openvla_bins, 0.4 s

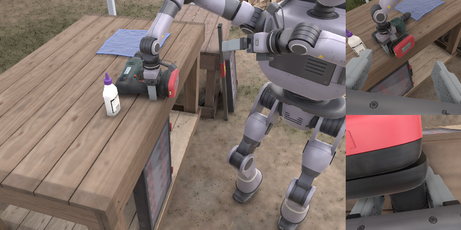R -75 -96 1201, 5 77 64, -17 64 -75, 61. L 197 -204 866, -58 -9 81, 82 -8 57, 94. Camera 697, -2 -77 -63

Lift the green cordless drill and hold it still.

133 120 120 125 137 116 137 128 128 128 128 128 128 255
